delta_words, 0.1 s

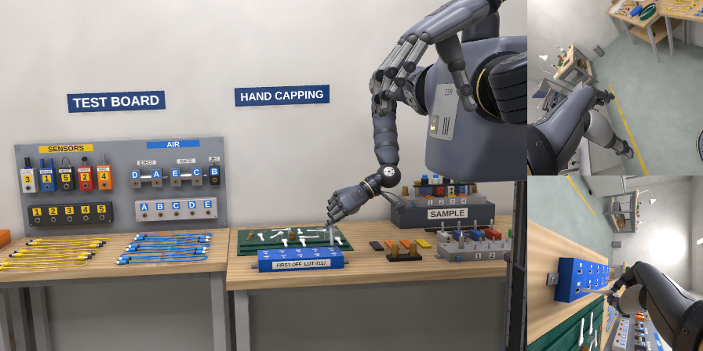R 190 386 1399, -61 68 40, -62 -10 -78, 0, tips 16 38 124, 16 57 125, 7 45 63, -10 43 56, -22 42 50. L 213 20 635, 0 100 0, 100 0 2, 96, tips 15 12 123, 21 -106 124, 4 -106 125, -13 -107 122, -28 -104 102. Base. Camera 505, -1 17 99, 100 4 0

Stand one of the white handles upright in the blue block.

R away 1 ccw 9 tipleft 1t501511496i502490497m500499500r500499500l501499501 L right 0 B500500500
